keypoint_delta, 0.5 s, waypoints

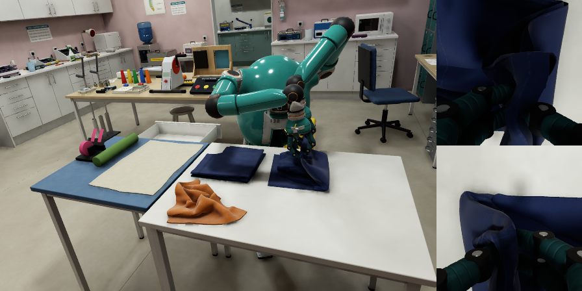R 266 532 1021, 14 99 -4, -95 14 28, 3, tips 0 -12 144, 12 9 145, -12 8 145. L 299 528 1133, 13 99 -5, 95 -14 -27, 0, tips 0 14 145, 12 -4 145, -12 -2 146. Base. Camera 1476, -4 41 91, 99 10 0

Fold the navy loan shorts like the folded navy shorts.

R501500499495502501503500498t500529482i500477488m500476487 L502500500499501500499501500t500469482i500522488m500524485 B493484500
